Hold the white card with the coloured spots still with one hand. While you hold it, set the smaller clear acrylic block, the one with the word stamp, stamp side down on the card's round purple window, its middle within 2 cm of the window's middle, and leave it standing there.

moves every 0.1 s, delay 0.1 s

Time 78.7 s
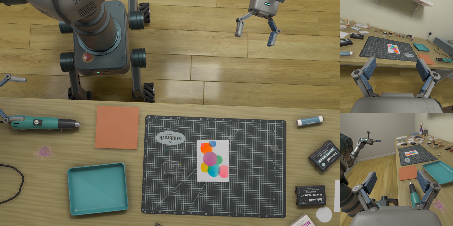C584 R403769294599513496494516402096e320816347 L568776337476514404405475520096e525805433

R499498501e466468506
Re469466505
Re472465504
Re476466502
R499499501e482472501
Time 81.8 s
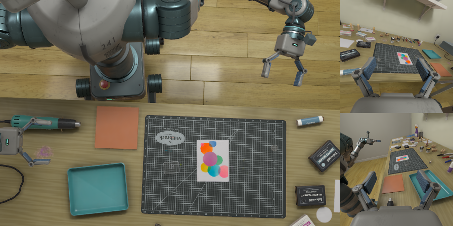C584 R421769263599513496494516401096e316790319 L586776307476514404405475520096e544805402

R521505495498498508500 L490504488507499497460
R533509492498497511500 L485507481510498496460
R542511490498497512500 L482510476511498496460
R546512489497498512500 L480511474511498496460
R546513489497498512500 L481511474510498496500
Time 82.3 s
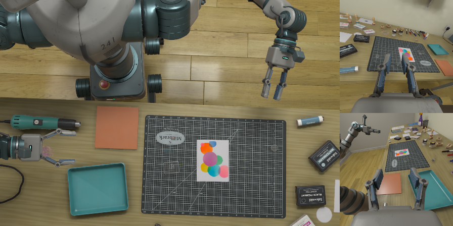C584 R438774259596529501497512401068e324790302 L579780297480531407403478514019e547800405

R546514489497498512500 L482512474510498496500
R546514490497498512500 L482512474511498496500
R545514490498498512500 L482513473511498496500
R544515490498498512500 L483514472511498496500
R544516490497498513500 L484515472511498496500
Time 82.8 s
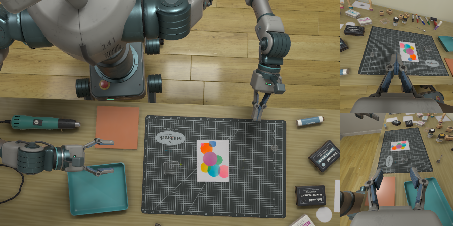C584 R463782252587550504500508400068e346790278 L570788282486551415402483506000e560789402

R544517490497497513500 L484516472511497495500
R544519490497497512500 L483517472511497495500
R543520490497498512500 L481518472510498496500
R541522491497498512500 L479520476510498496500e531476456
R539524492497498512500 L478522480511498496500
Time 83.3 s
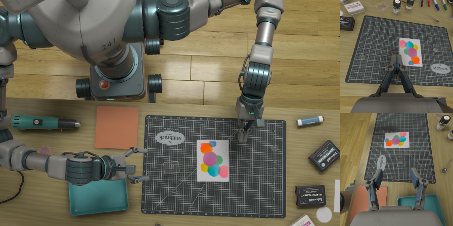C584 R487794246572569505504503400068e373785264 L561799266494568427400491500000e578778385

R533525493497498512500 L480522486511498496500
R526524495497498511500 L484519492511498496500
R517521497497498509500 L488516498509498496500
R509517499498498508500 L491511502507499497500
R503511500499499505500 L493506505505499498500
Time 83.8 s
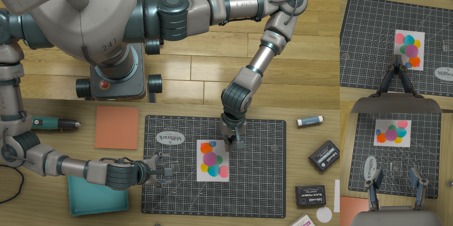C584 R502807243557582505509500400068e394780260 L553811260502581441400499495000e589766364

R501506501499500503500 L494501505503499499500
L496499504
hold
hold
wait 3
R499497502 L499497501
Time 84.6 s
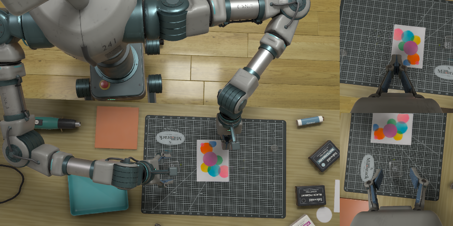C584 R503810243553585505509500400068e398780260 L551812262503583444400500494000e590764361

hold
hold
hold
R502506502 L500505500
R505514503 L500512500
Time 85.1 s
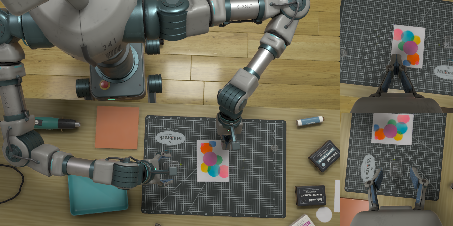C584 R503810243553585505509500400068e398780260 L551812262503583444400500494000e590764361

R506517503 L500514500500501500500
R504515502 L501513500
R501511501500500499500 L500511500
R499507501 L499509501
L499505501
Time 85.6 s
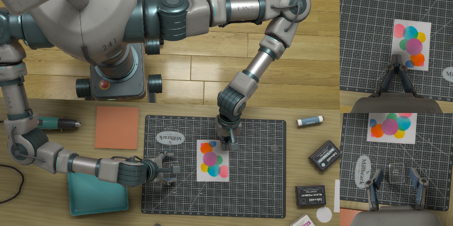C584 R505818244553584505509500400068e400784262 L552820261503583444400500495000e590763360

hold
hold
R500499501500500500461
hold
hold
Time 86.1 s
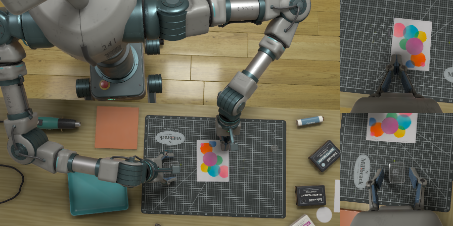C584 R505819244553584505509500400057e399784262 L551821261503583444400500495000e590763360

hold
hold
hold
R499497500
R499492501
R501485501
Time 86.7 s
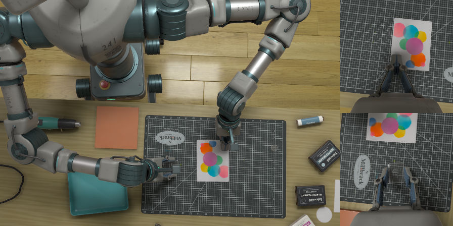C584 R505819244553584505509500400038e399784262 L551821261503583444400500495000e590763360

R505479502
R508478503
R506485502
hold
hold
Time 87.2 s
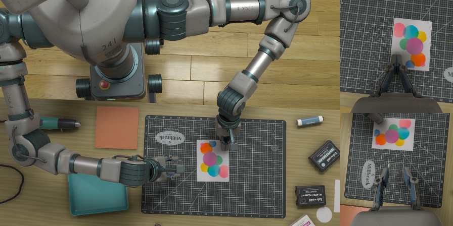C584 R508810244553585505509500400038e402779260 L551821261503583444400500495000e590763360

hold
R511495503500505500500
R524493506500511500500 L499501501
R536493509500513500500
R542496510500513500500 L500502501
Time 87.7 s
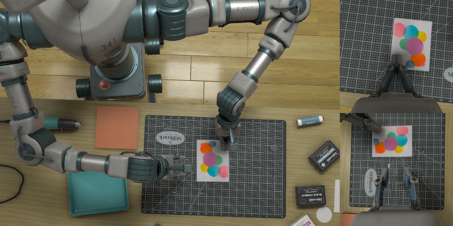C584 R515809246553585500499501400038e407778261 L551821261503583444400500495000e590763360

R545502511499513500500
R543508511499514499500
R531514508499513499500
R518517505499511499500
R507515502500507499500
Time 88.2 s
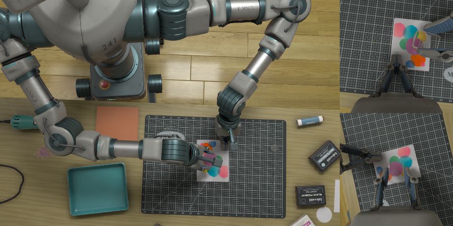C584 R536814250551585487476500403038e428776268 L551821261503582443400500495000e590763360

R501511501
R499507501
R499504500
hold
R499499501
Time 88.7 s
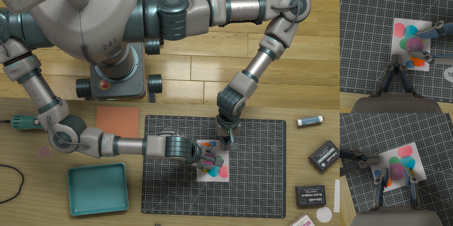C584 R537819250552584485472500404038e430779270 L551821261503582444400500495000e590763360

hold
hold
R499499501500500500512
hold
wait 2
R499494500
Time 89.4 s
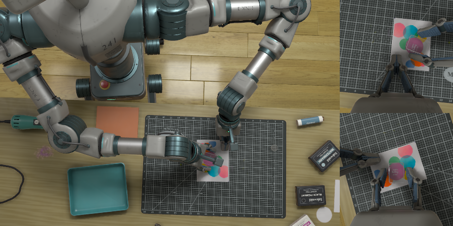C584 R537819250552584485472500404050e430779270 L551821261503583444400500495000e590763360

R498486500
R494478499
R488471498e494492494
R482469496500500500530 L500498501
R478472495 L500492501
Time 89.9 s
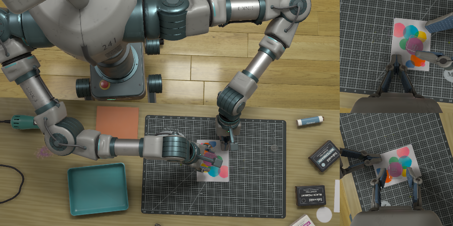C584 R535811250552584485472500404050e427776268 L551821261503582444400500495000e590763360

R476476495 L504481503
R476480496 L511470508
R479485496 L518465514500500500540
R483489497 L525465519500500500540
R488493498 L526471519500500499540
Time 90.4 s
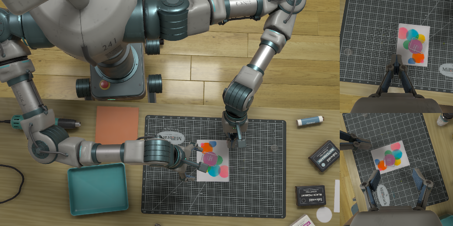C584 R523799247552584485472500404080e417773262 L556810264503583444400500495000e587769367

L522478515500500499540
L514485510500499500523e496501510
L506492505e499498503
hold
hold
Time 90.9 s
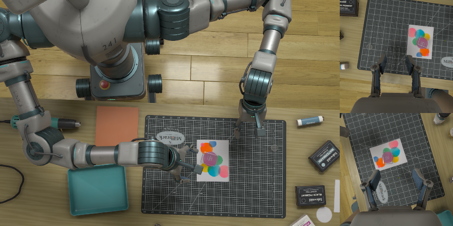C584 R520798246552584485472500404080e415772261 L566800271503583444400499495050e583774377

hold
hold
hold
hold
hold
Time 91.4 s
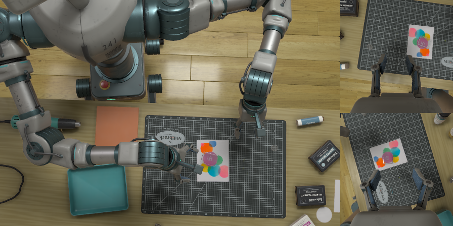C584 R520798246551584485472500404080e415772261 L566800271503583444400500494050e583774376

hold
hold
hold
hold
hold
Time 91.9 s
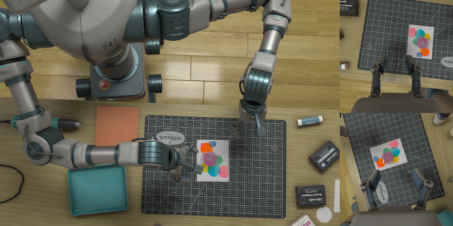C584 R520798246551584485472500404080e415772261 L566800271503583444400500494050e583774376

done
